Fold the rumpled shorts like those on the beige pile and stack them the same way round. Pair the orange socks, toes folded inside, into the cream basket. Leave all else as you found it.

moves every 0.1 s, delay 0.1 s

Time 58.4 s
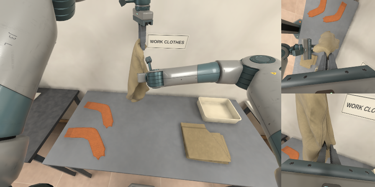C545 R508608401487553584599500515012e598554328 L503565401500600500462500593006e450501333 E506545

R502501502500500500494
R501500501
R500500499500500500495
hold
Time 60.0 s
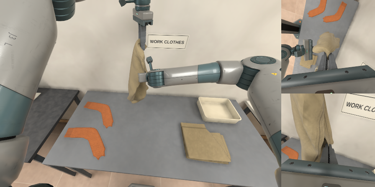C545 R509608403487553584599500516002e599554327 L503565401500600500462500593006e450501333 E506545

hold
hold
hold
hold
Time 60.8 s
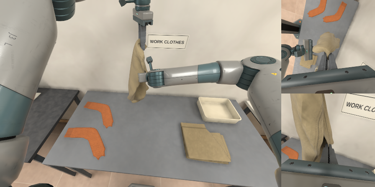C545 R509608403487553584599500516002e599554327 L503565401500600500462500593006e450501333 E506545

hold
R500499498
R500501501
R499504506
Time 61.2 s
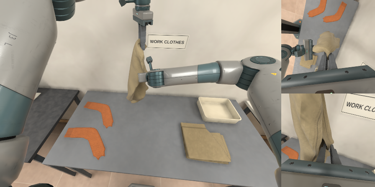C545 R509609403487553584599500516017e599554328 L503565401500600500462500593006e450501333 E506545

R498507511
R497509514
R497507512
R498504507
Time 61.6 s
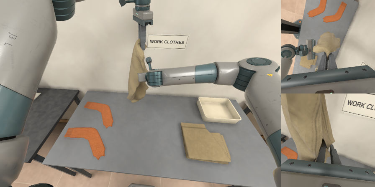C545 R508611407487553583599500515017e597556328 L503565401500600500462500593006e450501333 E506545

hold
hold
hold
hold
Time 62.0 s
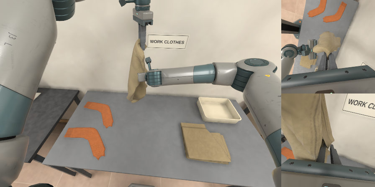C545 R508612408487553584599500516017e596557328 L503565401500600500462500593006e450501333 E506545

hold
hold
hold
hold
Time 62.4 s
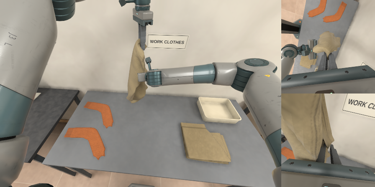C545 R508612408487553584599500516017e596557328 L503565401500600500462500593006e450501333 E506545

hold
hold
hold
hold
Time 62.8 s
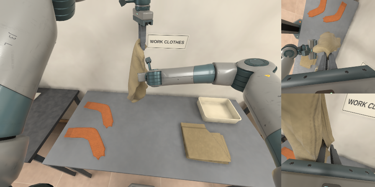C545 R508612408487553584599500516017e596557328 L503565401500600500462500593006e450501333 E506545

hold
hold
hold
hold
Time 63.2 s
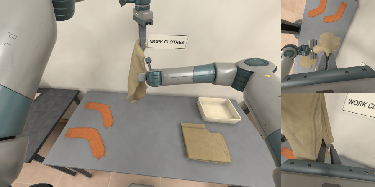C545 R508612408487553584599500516017e596557328 L503565401500600500462500593006e450501333 E506545

hold
hold
hold
hold
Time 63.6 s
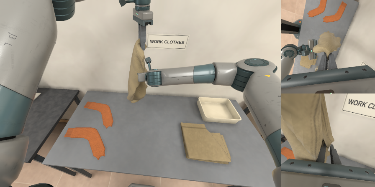C545 R508612408487553584599500516017e596557328 L503565401500600500462500593006e450501333 E506545

hold
hold
hold
hold
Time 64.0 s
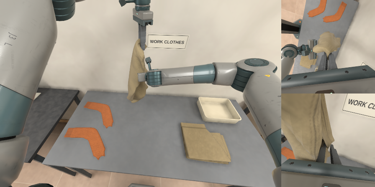C545 R508612408487553584599500516017e596557328 L503565401500600500462500593006e450501333 E506545

hold
hold
hold
hold
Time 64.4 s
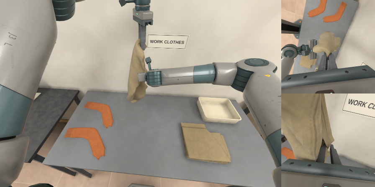C545 R508612408487553584599500516017e596557328 L503565401500600500462500593006e450501333 E506545

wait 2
R499494501
R499489502
R499485504
R499485504
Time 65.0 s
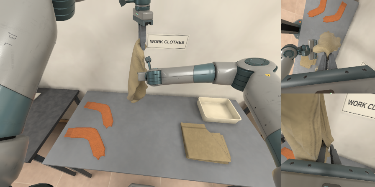C545 R508611409487553584599500515017e596556328 L503565401500600500462500593006e450501333 E506545

R499489502
hold
R499497499
R499498499500500500491
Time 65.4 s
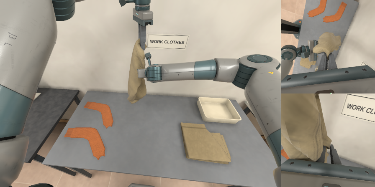C545 R508607410487553584599500515017e596553328 L503565401500600500462500593006e450501333 E506545

R499498499500500500491
R500498498500500500495
R500498498
hold
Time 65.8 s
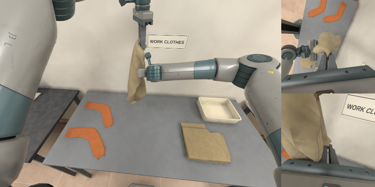C545 R508607410487553583599500516003e596553329 L503565401500600500462500593006e450501333 E506545

hold
hold
hold
hold
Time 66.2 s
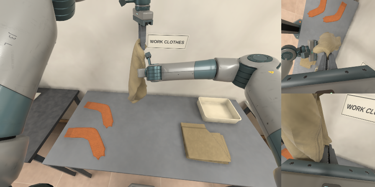C545 R508607410487554583599500515003e596553329 L503565401500600500462500593006e450501333 E506545

hold
hold
hold
hold
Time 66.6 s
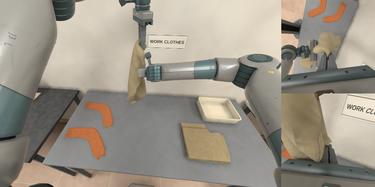C545 R508607410487554583599500515003e596553328 L503565401500600500462500593006e450501333 E506545

hold
hold
hold
hold
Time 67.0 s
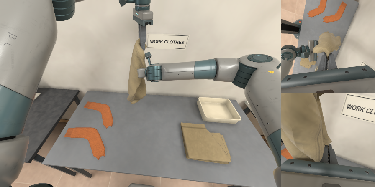C545 R508607410487554583599500515003e596553329 L503565401500600500462500593006e450501333 E506545

hold
hold
hold
hold
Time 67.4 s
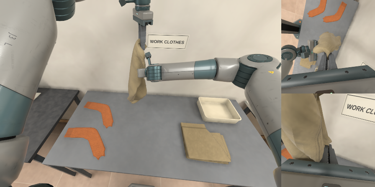C545 R508607410487554583599500515003e596553329 L503565401500600500462500593006e450501333 E506545

hold
hold
hold
hold
hold
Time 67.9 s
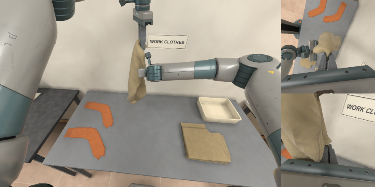C545 R508607410487554583599500515003e596553329 L503565401500600500462500593006e450501333 E506545

hold
hold
hold
hold
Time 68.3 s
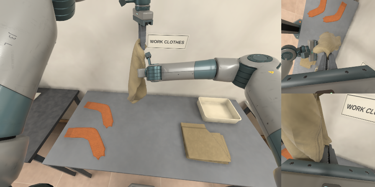C545 R508607410487554583599500515003e596553329 L503565401500600500462500593006e450501333 E506545

hold
hold
hold
hold
hold
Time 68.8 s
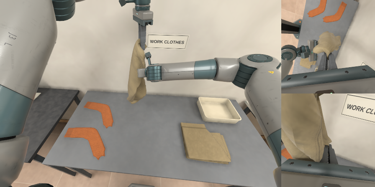C545 R508607410487554583599500515003e596553329 L503565401500600500462500593006e450501333 E506545

hold
hold
hold
hold
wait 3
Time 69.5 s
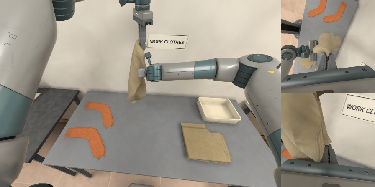C545 R508607410487554583599500515003e596553329 L503565401500600500462500593006e450501333 E506545

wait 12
R510496496500497494500
R521493494500493488500 L499499497
R529490492500491484500 L500499497
R532489491499490483500 L500500497
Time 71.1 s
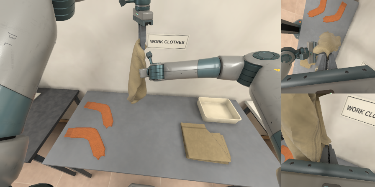C545 R512606409487555583598492520003e598550328 L503565401500600500462500593006e450501332 E506545

R530487491499490483500e516468490
R528486492499491483500
R525485492499491482500 L499500498
R524484493499491482500
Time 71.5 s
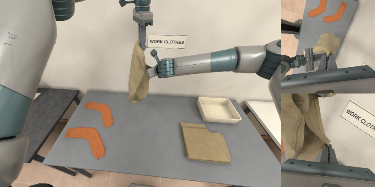C545 R522602407489558581591473531003e605540324 L503565401500600500462500593006e450501333 E506545

R522482493499490482500
R522480493499490483500 L499499498
R520479493499491483500
R519478492499491483500 L499500497
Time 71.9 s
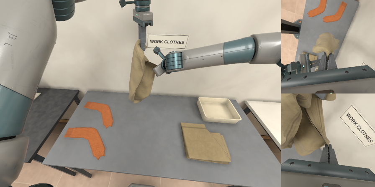C545 R530596405492560579579455542003e609529320 L503566401500600500462500593006e450501333 E506545

R517477493499491482500
R515476493499491482500 L498500498
R513475493499491482500
R512474493499491483500
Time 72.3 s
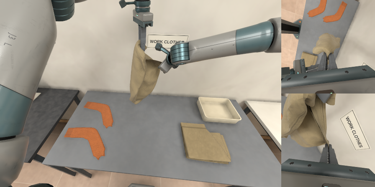C545 R536588403497562578563440550003e610518315 L503566401500600500462500593006e449501333 E506545

R510474494498491483500 L499500498
R508473494498491483500
R507473494499491482500 L499500498
R506472494499490482500
